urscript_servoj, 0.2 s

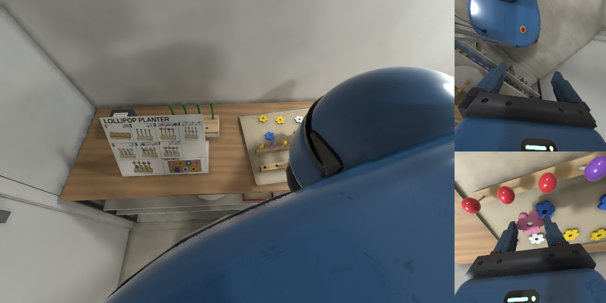R joints 68 29 71 4 -94 -37, 300 -724 80, 11 -7 -99, 51 86 -1, 55. L joints -1 -52 143 0 -92 0, 137 215 74, 0 0 -100, 0 100 0, 94. Torso joints 715. Base. Camera 84 -39 824, 41 -29 -87, -58 -82 0
servoj([1.1927, 0.5118, 1.2379, 0.0772, -1.6378, -0.6519]) # right
rq_move(107) # right
servoj([-0.0089, -0.8998, 2.5000, 0.0005, -1.6017, 0.0077]) # left
rq_move(0) # left
set_torso([0.715])
set_base([0.000, 0.000, 0.0000])

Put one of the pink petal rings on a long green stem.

servoj([1.0839, 0.4821, 1.3685, 0.0754, -1.7460, -0.6101]) # right
rq_move(133) # right
set_base([0.000, 0.000, -0.0004])
